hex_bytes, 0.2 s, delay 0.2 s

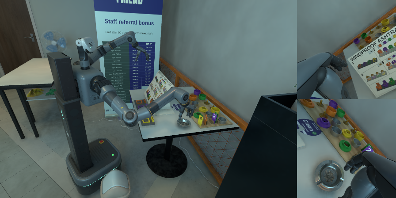R 297 627 912, -7 100 -5, 84 9 54, 76, tips 17 -1 124, 27 88 125, 6 94 125, -13 40 67. L -45 360 1438, 0 100 0, -95 0 -32, 96, tips 17 13 122, 29 -106 123, 6 -107 125, -18 -107 121. Base. Camera 1484, 2 48 88, 100 -5 0

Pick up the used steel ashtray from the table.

8829D68BB87980C7FF8D28008557FF7FC7DC8018007A0801800800800800800800800800800000800800800800800800800800800800800800800800800
